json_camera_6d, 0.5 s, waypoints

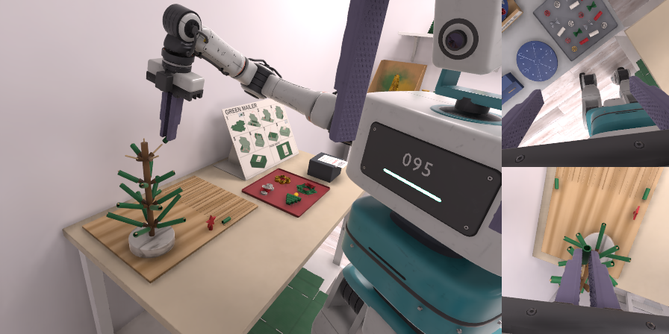R -207 -84 745, -26 81 53, 83 47 -30, 11. L 114 -6 214, -8 90 43, -42 -42 80, 128. Base. Camera 581, 8 -90 -43
{"right": {"position": [-0.207, -0.084, 0.745], "rotation": [0.491, -0.365, 0.791, 0.832, 0.466, -0.301], "gripper": 0.011}, "left": {"position": [0.114, -0.006, 0.214], "rotation": [-0.906, 0.119, -0.407, -0.417, -0.424, 0.804], "gripper": 0.128}, "base": [0.000, 0.000, 0.000]}

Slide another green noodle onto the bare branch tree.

{"right": {"position": [-0.211, -0.078, 0.741], "rotation": [0.489, -0.362, 0.794, 0.832, 0.465, -0.301], "gripper": 0.000}, "left": {"position": [0.114, -0.006, 0.215], "rotation": [-0.906, 0.119, -0.407, -0.417, -0.425, 0.804], "gripper": 0.128}, "base": [0.000, 0.000, 0.000]}
